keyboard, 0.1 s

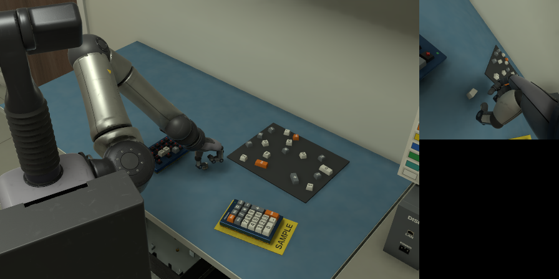R 8 959 1085, 4 100 -7, 84 0 55, 12, tips 14 22 90, 15 56 92, 5 37 63, -8 34 56. Base. Camera 1787, 1 62 78, 100 -1 0

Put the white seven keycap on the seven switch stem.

> a1 w1 k3 l2
